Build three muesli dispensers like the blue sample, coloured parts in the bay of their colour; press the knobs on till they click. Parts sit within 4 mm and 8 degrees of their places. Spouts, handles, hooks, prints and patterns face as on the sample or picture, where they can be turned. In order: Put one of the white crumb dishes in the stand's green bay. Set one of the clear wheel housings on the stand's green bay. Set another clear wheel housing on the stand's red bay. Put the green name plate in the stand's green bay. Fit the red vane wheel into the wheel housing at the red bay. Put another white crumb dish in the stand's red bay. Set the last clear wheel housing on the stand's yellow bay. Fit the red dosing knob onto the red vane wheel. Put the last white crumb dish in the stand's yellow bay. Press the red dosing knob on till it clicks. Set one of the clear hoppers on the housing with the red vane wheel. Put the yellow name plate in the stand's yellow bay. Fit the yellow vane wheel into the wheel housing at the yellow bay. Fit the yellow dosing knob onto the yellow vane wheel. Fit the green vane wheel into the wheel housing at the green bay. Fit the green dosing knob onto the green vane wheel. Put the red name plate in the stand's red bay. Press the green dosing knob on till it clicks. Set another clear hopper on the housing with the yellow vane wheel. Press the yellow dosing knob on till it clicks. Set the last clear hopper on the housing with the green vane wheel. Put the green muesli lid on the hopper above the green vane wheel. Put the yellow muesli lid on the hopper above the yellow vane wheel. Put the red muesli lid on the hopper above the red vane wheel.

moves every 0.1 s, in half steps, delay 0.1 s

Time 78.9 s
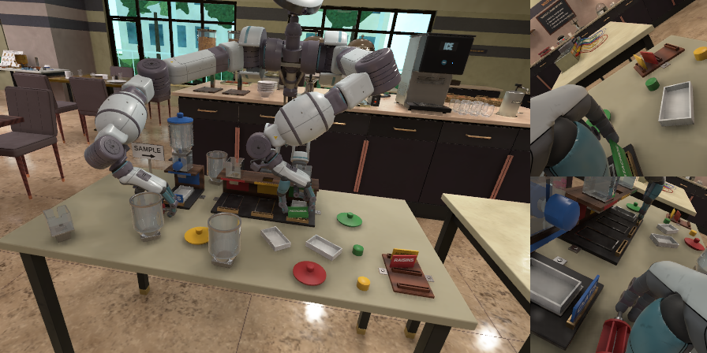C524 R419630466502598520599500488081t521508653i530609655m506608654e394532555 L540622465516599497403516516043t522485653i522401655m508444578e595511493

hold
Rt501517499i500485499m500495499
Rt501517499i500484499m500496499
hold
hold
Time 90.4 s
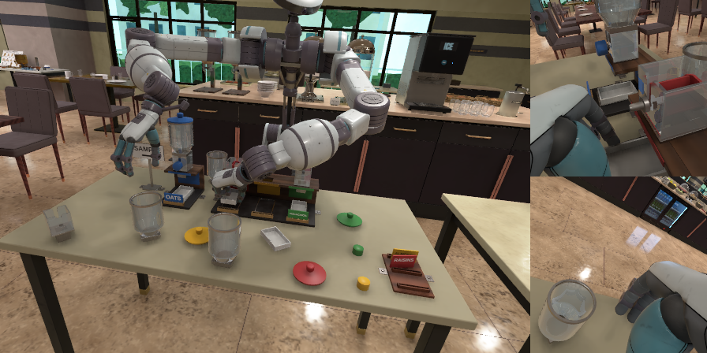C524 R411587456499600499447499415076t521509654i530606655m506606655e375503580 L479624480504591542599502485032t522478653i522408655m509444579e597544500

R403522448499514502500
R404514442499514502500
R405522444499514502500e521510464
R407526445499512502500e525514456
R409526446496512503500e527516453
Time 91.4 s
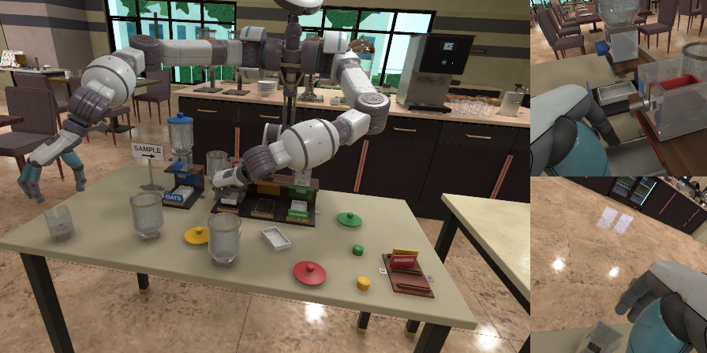C524 R364599429499600499429499429076t521510654i530606655m506606655e386511560 L479624480504591542599502485032t522478653i522408655m509444579e598544500

R494534495
hold
hold
hold
hold
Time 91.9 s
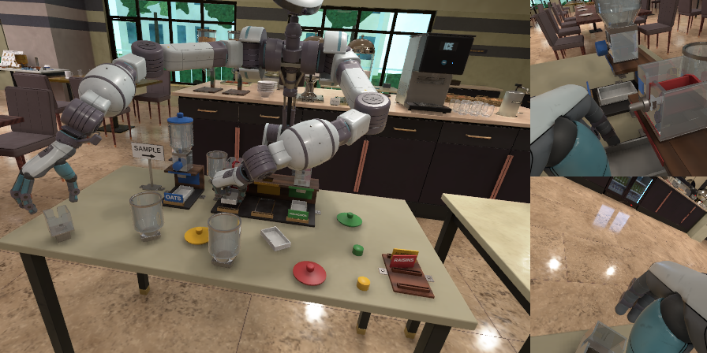C524 R361605427499600499428498430076t522510654i530606655m506606655e389516556 L479624480504591542599502485032t522478653i522408655m509444579e598544500

R502516501e504500497 L500506504499500497500
R503532499497500501500 L501512512498500495500
R504544500 L501516516499500493500
R503546499t500501500i500499500m500498500 L503518515499500493500
R501538498t500505500i500495500m500495500 L502518510498500495500
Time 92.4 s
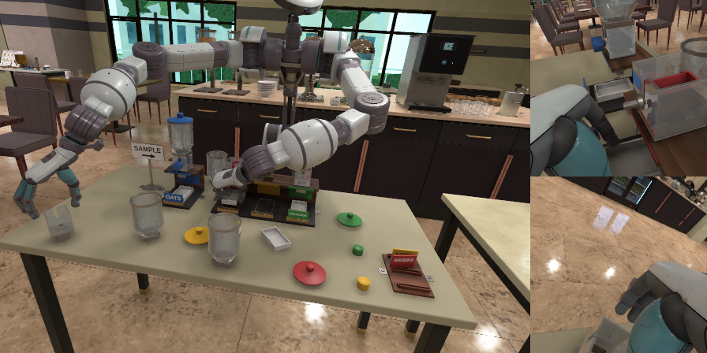C524 R362611427498600498428497431076t522510654i530606655m506606655e390518556 L480626482507591541599499485032t522478653i522408655m509444579e597544500

R500530500t500508500i500492500m500491500 L500516504497500496500
R500516500t500510500i500490500m500490500 L497510505
Rt500510500i500489500m500489500 L495506504
Rt500509500i500495500m500495500 L499508502505500507500
Rt500498500i500499500m500499500 L504512497511500513500
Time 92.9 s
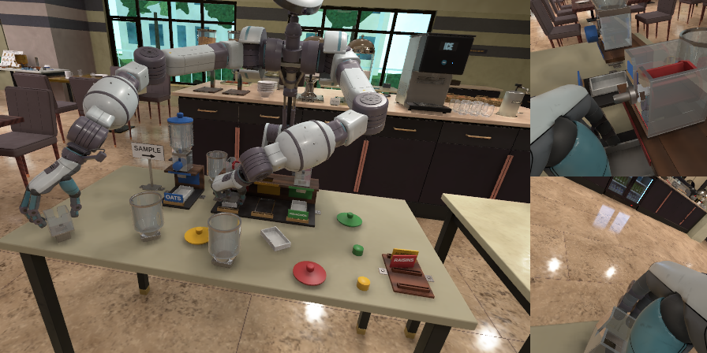C524 R362617427498600498428497431055t522520654i530595655m506595655e392521554 L480629484510591540599496485032t522478653i522408655m509444579e596545500

Rt500504499i500497499m500498499 L505510496
R500500500t500511498i500492499m500496499 L501504498504500505500
Rt501518497i500489498m500494498
Rt501516497
Rt501518497i500487498m500492498
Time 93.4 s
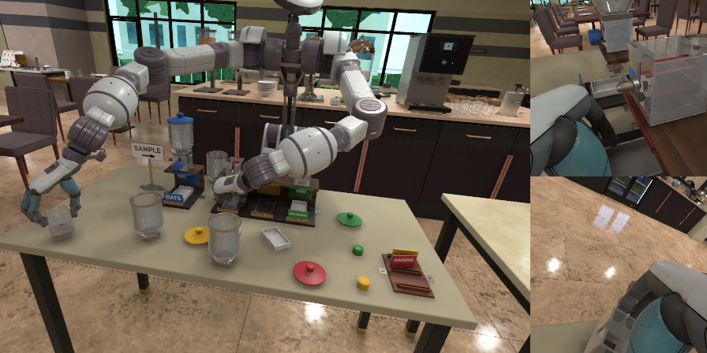C524 R362617427498600498428497430051t522521653i530593654m506593654e392521554 L480630483504589545599503485032t522478653i522408655m509444579e597550502

hold
R500496500 Lt501486498i502513498
R500476500 Lt500495500i500504500
R502452501500498500500e487470507 Lt500501500i500499500
R517432506500492500500e477456522
R533422515501484498500e467452537 Lt500501500
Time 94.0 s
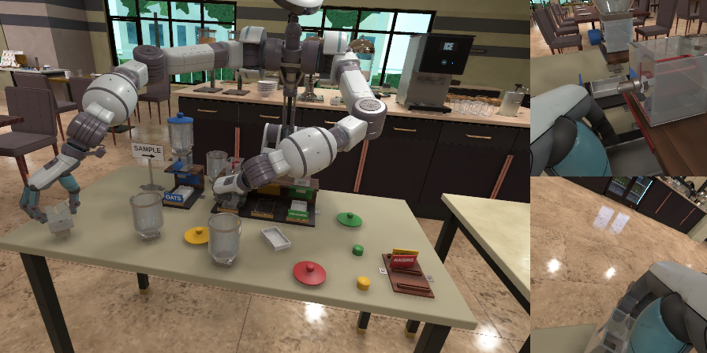C524 R362613427498600498428497430051t522521653i530592654m506593654e390519556 L480630483504589545599503485034t523480653i521407655m509444579e597549502

R553416520501474498500e462452548 Li500499500
R562414528503466499500e460454556 L502502501t500503500i500497500
R570414530503462499500e464458553 Lt499507500i499492500m500501504
R575416530501462498500e468462553 Lt499511500i500490500m500500507
R579418530501460498500e473464549 L500500500t498513500m500500507
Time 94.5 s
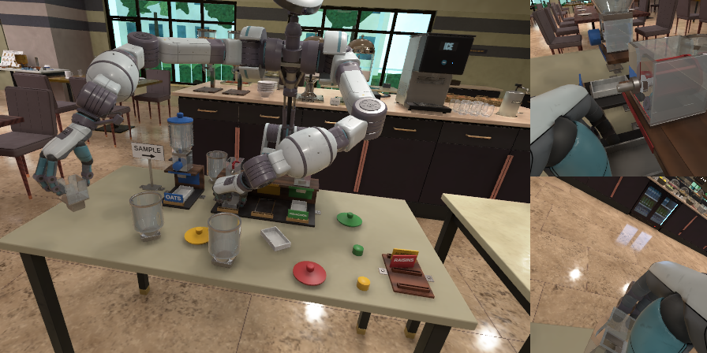C524 R375592433498600498447497415051t522521653i530592654m506593654e381507568 L480630483504589545599503485038t523482653i521402655m509445580e597550502

R580420532501458498500e476468546 L501498498t498512499m500500508
R585430535504458497500e481474542 L500482491t499505500m500500506
R590434535502458496500e484478535 L498458481497500501500t499502500m500501505e504470488
R597448539504458497500e487484529 L498434481494502503500t500496500e514460487
R601456541503456499500e490488524 L500420487491506509500t500494500m500500502e524458488
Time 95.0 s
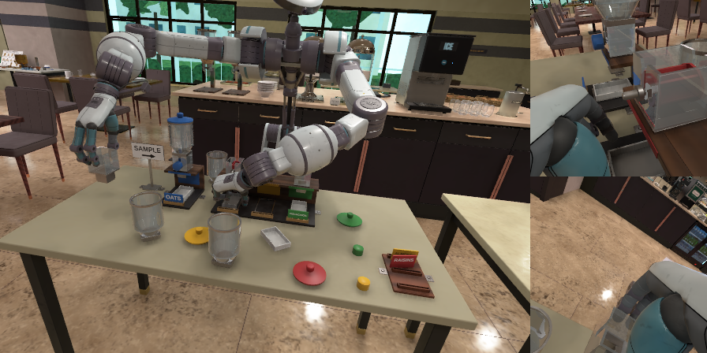C524 R396572441499600498480498402051t522521653i530592654m506593654e375499579 L480627481504589545599503485055t521495653i521395655m509445591e597547501

R604464542501456498500e493490519 L502402492486508513500e535454489
R608476544502458496500e495494513 L503396499483512516500t500498500e540454492
R608486544502460496500e496498507 L505388503479514519500t500496500i500504500e547452493
R608492544502460496500 L509388509478514520500t500493500i500507500e551454497
R608500544501458498500 L524398528476516521500t500490500i500510500e568460504
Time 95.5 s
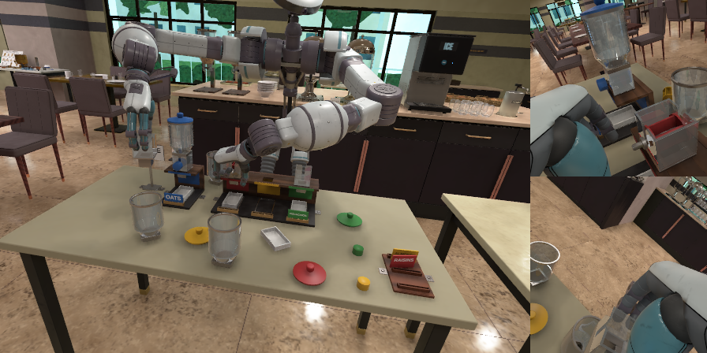C524 R423564452499600498518498402051t522521653i530592654m506593654e373497584 L480602479496595532596512476048t521489653i521396655m509445593e606535498

R610498543501458498500 L540408545473518522500t500495500i500504500e584464512
R611502546504460497500 L559432564472520519500t500496500i500504500e599476522
R610500543504460497500 L571454575472518519500t500497500e608486531
R610502543501460498500 L576480584475518518500t500501500i500501499e609496541
R610504543501460498500 L577498587477516515500t501496500i501506499m500500499e604502547
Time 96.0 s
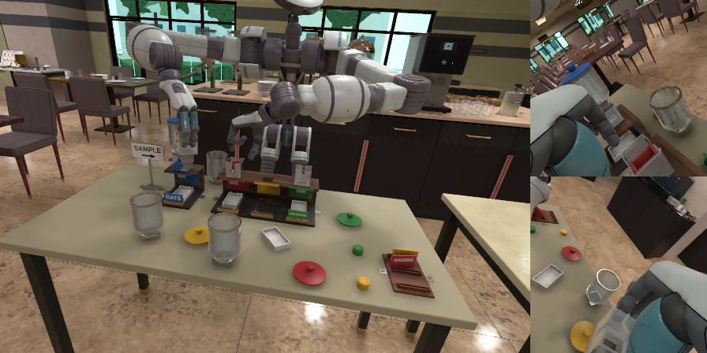C524 R451564464500600499551499414051t522521653i530592654m506592654e374497581 L490581491482598509588520458035t521480653i521405655m509445593e629526502

R609506543501460498500 L577512587476516512500t500499500i500501500m500501500e600506551
R608512544501460498500 L578526585476516512500t500497500i500502500e597512557
R608518544501460498500 L573544581473518513500t500499500i499498500m500500501e590518560
R609518543501460498500 L569556576473518513500e581522562
R607524542501460498500 L560574567472516510500e568528560
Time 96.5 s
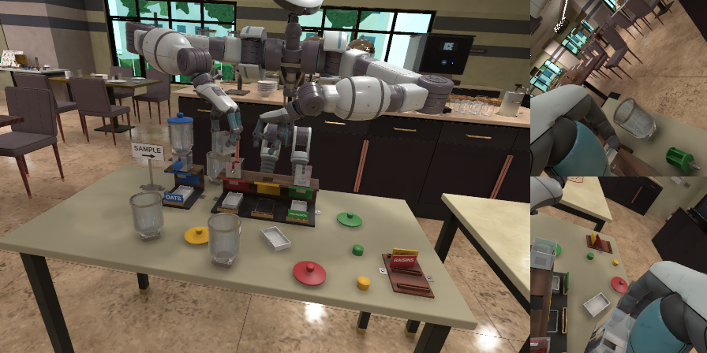C524 R479566476501600498578499438051t522521653i530592654m506592654e379498572 L509585512469594488578518441031t521478653i522408654m509446593e655528516

R604530542501460498500 L553586559473514509500e558534557
R602534542501460498500 L544594550473514509500e547536553
R598538542501462498500 L538596544476512508500e538536549
R590536535501466498500 L531590536478510507500e526534541
R576542532501470498500 L524584528482508504500
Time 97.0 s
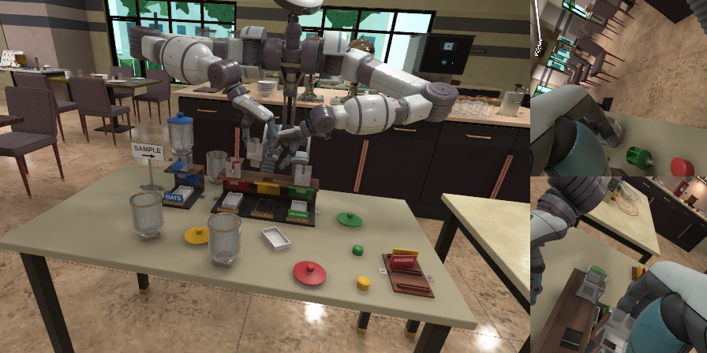C524 R505574487501600499595498469051t522521653i530592654m506592654e388502557 L522606526458586470569508428031t521477653i521406654m509446593e670536530

R552546522501480498500 L511572514487506503500
R526544511501490498500 L498556499
R507530504501496498500 L496534495
hold
R500500500
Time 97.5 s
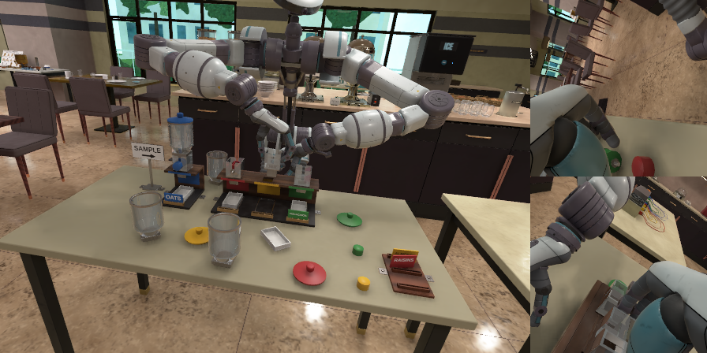C524 R517585491502600500599498484051t522521653i530592654m506592654e395509549 L524623529455582464565503424031t521477653i521406654m509446593e671544534

hold
hold
R500500500
L498500499
hold
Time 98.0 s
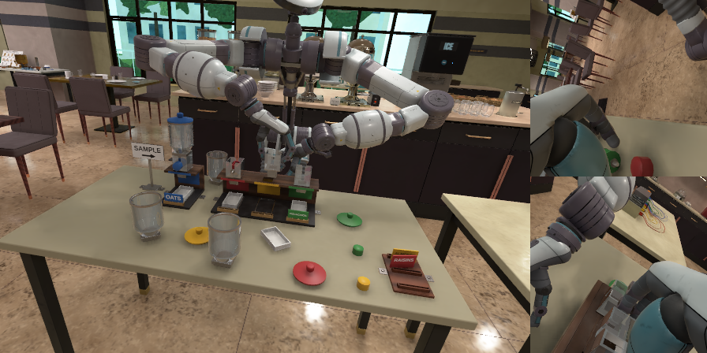C524 R518585491503600500599497485051t522521653i530592654m506592654e395510549 L524622529455582464565503424031t521477653i521406654m509446593e671544535

L498498499
hold
hold
hold
R496506498506500505500 L496514498
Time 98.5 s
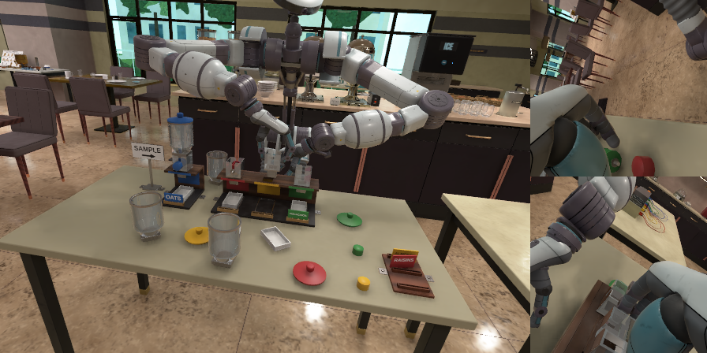C524 R517585491503600500599497485051t522521653i530592654m506592654e395510549 L524622528455582464565503424031t521477653i521406654m509446593e671544534

R494512495512500511500 L493528496
R491516491518500514500 L491540495
R491516491516500513500e524490474 L490540493t500498500i500501500
R497516494513500509500e520492479 L492536494t500495500i501505500
R500516496508500506500 L493526496t500492500i501508500
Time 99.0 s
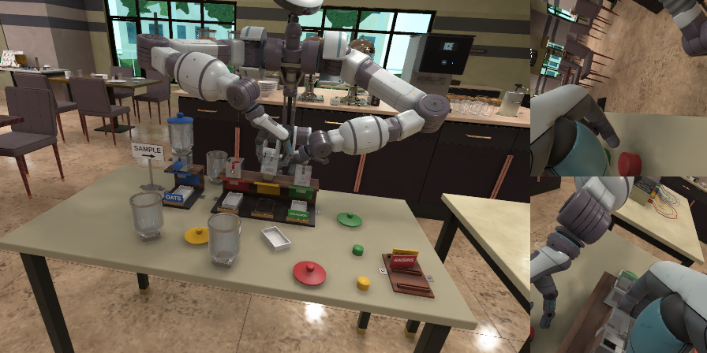C524 R515588490494599511599508485051t522521653i530592654m506592654e399509545 L522630527455582465565503424030t521477653i522407654m509446593e668547533

R502512496 L496514498t500490500i501510500
Lt500489500i501510500
R495504506488500492500 Lt501493500
R490508515481500485500 Lt501497499i500503499m500500499
R489508517484500487500t502518497i499488498 L499502502t501494498i501507498m500501496
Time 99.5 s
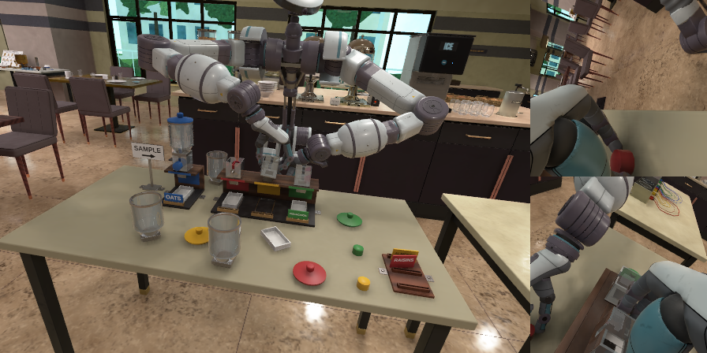C524 R515591490495599509599506485051t522521653i530592654m506592654e400509544 L522633527455582464565503424014t521466654i523417655m509446593e666549533

R494502508 Lt502491497i502509497
Lt501494499i501506499m500500496
Lt501494499m500500496
Lm500500496
Lt502494499i501508499m500500496
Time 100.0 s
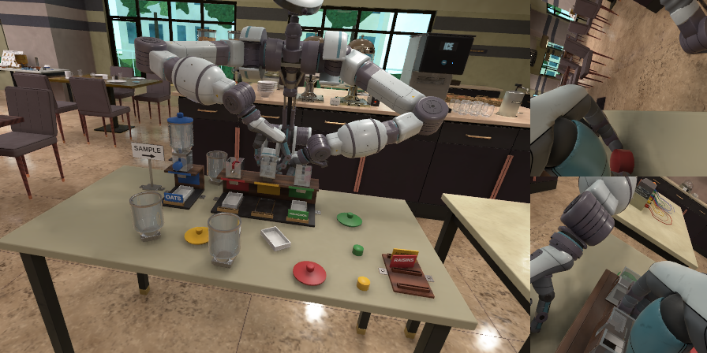C524 R515592492499600504599502485051t522521653i529592654m506592654e396511549 L522633527455582464565503424013t521465653i523418654m509446587e666549533

Li501507499m500500496
Lm500500496
R499506502498502499500 Lt502491498i501509498m500500496
R497516505493502496500 Lt501493498i500507498m500499497
R495522506492500494500 Lt502491498i501509498m500499498
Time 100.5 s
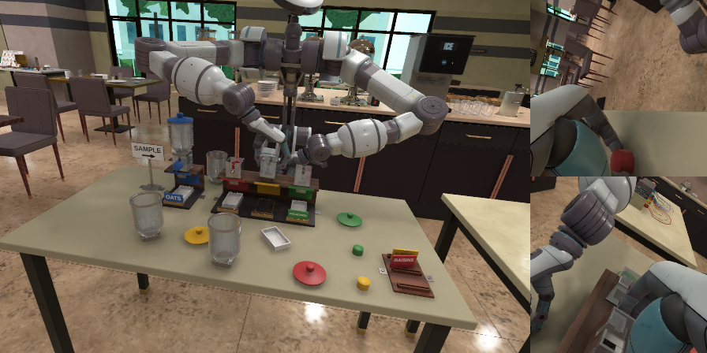C524 R514592492500600503599501484051t522521653i529592654m506592654e395512549 L521633527455582464565503424013t521465653i523419655m509446581e666549533

R495520504 Lt502490498i502511497m500498498
R497514501t500509499i500494499m500497500 Lt502494499i501506498
R501508498t499500500i500499500m500499500 Lt502493498i501506498
R501504498502500501500t500499500i500501500m500501500 Lt501494499
hold
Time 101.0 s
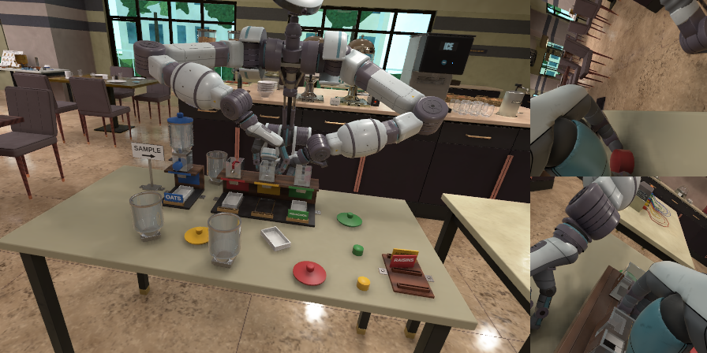C524 R514596492502600501599498484053t522519653i529593655m506593655e394515551 L521633527455582464565503424014t521465652i523419654m509444578e666549533

Rt501500500i500501500m500501500 L500500500
Ri500501500m500501500
Rt500496500i500505500m500505500
Rt499492500i500510500m500509500
Rt499490500i500511500m500511500
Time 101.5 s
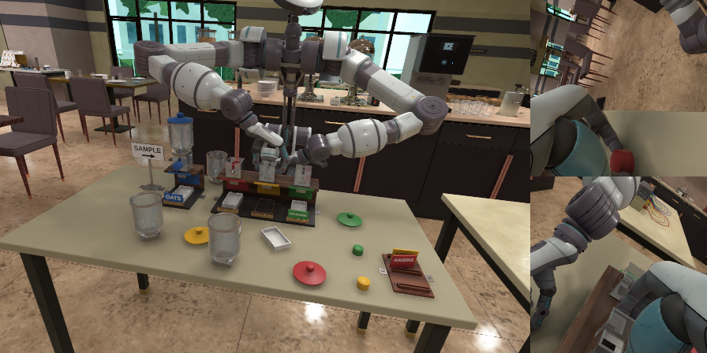C524 R514596492502600501599498484060t522517653i529597655m505597655e394515551 L521633527455582464565503424014t521466653i523419654m509444578e666549533

Rt500494500
R500486500t500498500e500486500
R500466500e497476501
R500440500e493468505 Lt502493499
R496428503500502500500e491466509
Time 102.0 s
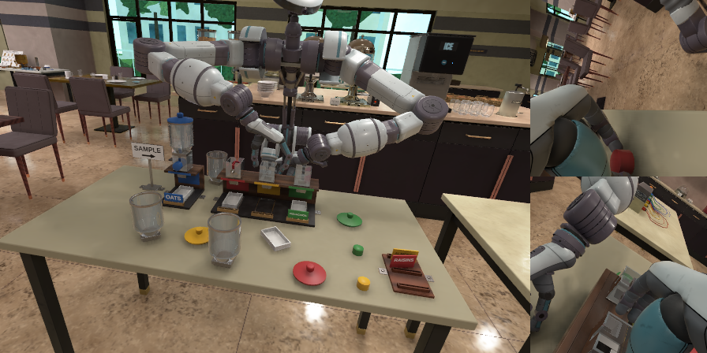C524 R514592492502600501599498484076t522510653i529606655m505606655e394512551 L521633527455582464565503424014t521466653i523419654m509444578e666549533

R487412507500506500500e480454521 L500488500
R475406518500514500500e469450538 L500468500t502494499e505480494
R458408534502522501500t500497500i500503500m500503500e456450558 L497444496503500499500i500506499
R441414544502528501500t500493500i500507500m500507500e445452580 L493424492510498498500
R433426551502532501500t500490500i500509500m500510500e440460595 L487414486521496495500t500493498
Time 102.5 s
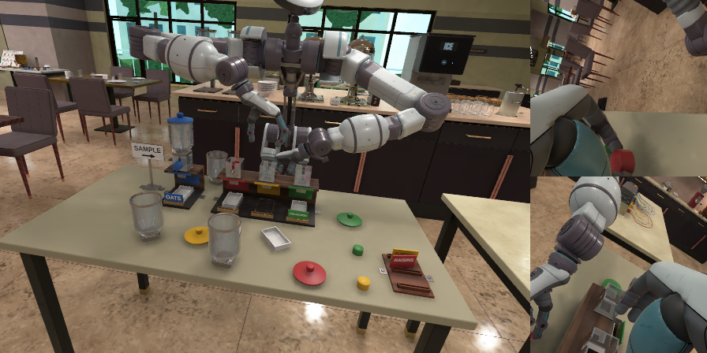C524 R507569497502600501596499473079t522508653i530608655m505608655e387501559 L521625526455583465566504425015t522466653i523419654m509444578e667546532

R430432554500536500500t500489500i500510500m500511500e445466602 L481402476529494492500t500492498i501508498
R430434554499536502500t500489500i500511500m500511500e447472608 L478396468534492491500t500490498i501510498
R429436555502536501500t500492500e452480610 L477396466538490488500t501489497i502512497
R430432554502536501500e459486609 L475394465540488487500t501487497i502513497
R430434554502536501500e463492611 L472394463541488485500t501485496i502514496
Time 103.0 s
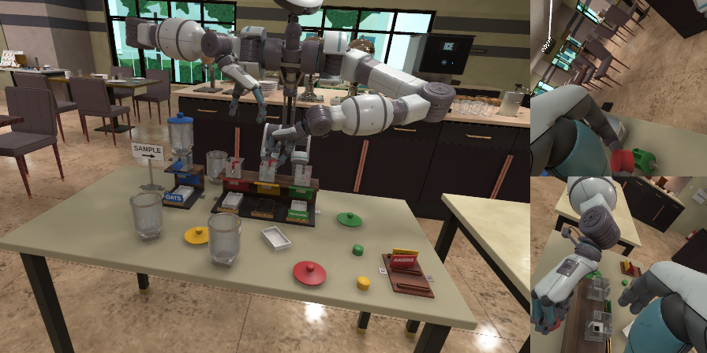C524 R489551511502600500582499443111t521492653i530624655m505623655e373493586 L517600521464592487572518433014t522465653i523419654m509444578e663535524

R432438553501534503500e471498604 L468398457541488485500t501485496i502515496
R438444547501530503500e477502592 L463404449543486482500t501483496i502516496
R447450538502526501500 L455414439546486481500
R457460532502522501500 L447430428547486479500
R469474520502514501500 L439454417545486478500
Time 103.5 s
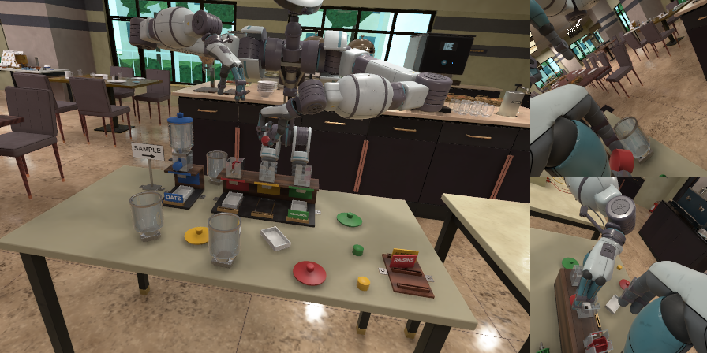C524 R473537524501600500564499423112t521491653i530624655m505624655e366493612 L508575509478595521582529451013t521464653i523419655m509444578e650525512

R486488509 L432474409541486476500e391490446
R497498501500502500500 L431500408540486475500e383496451
L431520406538488475500e377506459
L435542412536488474500e373520468
L439562421536488474500e368530477
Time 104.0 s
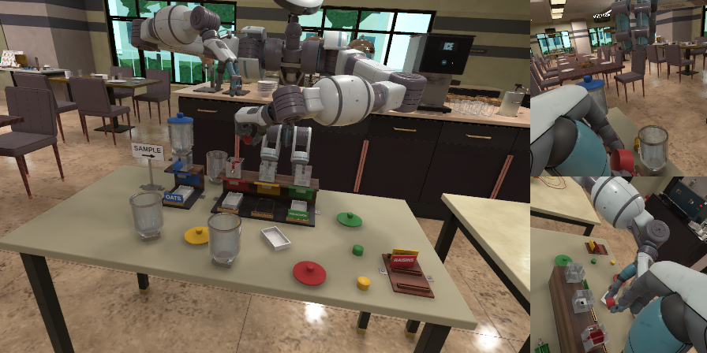C524 R470534526501600499560499420112t521491653i530624655m505624655e365494618 L492572488493584554593525472012t521464653i523419655m509444578e621525499

L448580430534490473500t502485496i503517495e368552490
L456594441533490472500e368566502
L463600454530492473500
L468594466526494475500
L479578489519496481500e410548521
